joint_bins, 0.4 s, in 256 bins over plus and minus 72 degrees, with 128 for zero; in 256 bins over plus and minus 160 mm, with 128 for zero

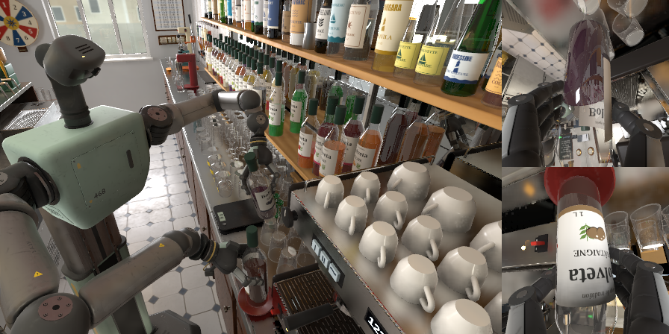R joints 83 23 -108 117 -24 -58 28, 546 88 156, 70 44 -56, -53 85 0, 62, tips 0 -42 145, 23 39 147, 0 37 147, -23 30 146. L joints 59 86 -42 127 -68 19 -31, 464 286 293, 30 -53 -80, 95 26 19, 62, tips 0 41 144, 23 -38 146, 0 -38 146, -23 -38 146. Torso joints 906. Camera 776 -425 850, -38 77 -52, 90 44 0

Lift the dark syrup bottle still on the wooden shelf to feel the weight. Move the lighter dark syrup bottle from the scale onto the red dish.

128 128 128 128 128 128 128 95 128 128 128 128 128 128 128 128 128 128 128 128 128 128 128 128 128 128 128 96 128 128 128 128 128 128 128 128 128 128 128 128 128
